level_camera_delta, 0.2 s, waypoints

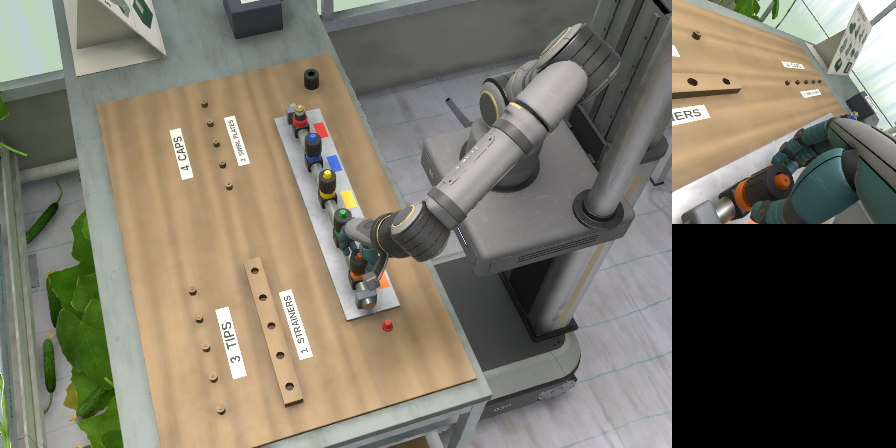R 38 1033 644, 0 100 0, -62 0 78, 36, tips 13 15 105, 20 63 105, 5 63 106. Base. Camera 1135, 0 82 57, 100 0 0

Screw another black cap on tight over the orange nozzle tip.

R500503500500423500499t500500500i500500500m500500500 B500500500
